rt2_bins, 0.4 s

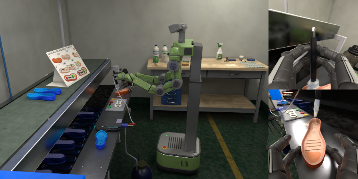R 612 -77 31, 36 87 -35, 92 -39 0, 111, tips 18 -65 146, 18 62 147, -18 40 146, -18 -40 147. L 690 45 215, 82 -56 -10, -54 -83 15, 9, tips 19 13 145, 18 -13 145, -18 -13 145, -18 15 146. Base. Camera -47 2258 869, 22 -92 -33, -97 -23 -1

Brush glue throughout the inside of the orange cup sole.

0 128 128 128 128 128 128 32 128 128 128 128 128 128 128 128 128 128 128 128 109 78 109 81 151 123 255 128 128 128 128 128 128 128 128 128 128 128 128 128 128 128
